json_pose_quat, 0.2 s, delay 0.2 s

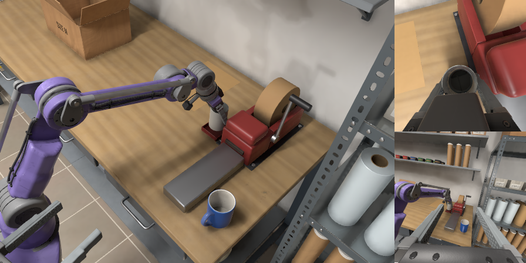R 217 -66 437, 55 83 -7, 83 -55 5, 80. L 506 560 83, 35 24 -91, 57 -82 0, 62. Camera 388 -335 954, 3 68 -73, 100 1 6
{"right": {"position": [0.217, -0.066, 0.437], "rotation": [0.308, -0.636, -0.362, -0.608], "gripper": 0.080}, "left": {"position": [0.506, 0.560, 0.083], "rotation": [0.063, -0.932, -0.290, -0.206], "gripper": 0.062}}

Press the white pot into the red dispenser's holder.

{"left": {"position": [0.505, 0.561, 0.080], "gripper": 0.056}}
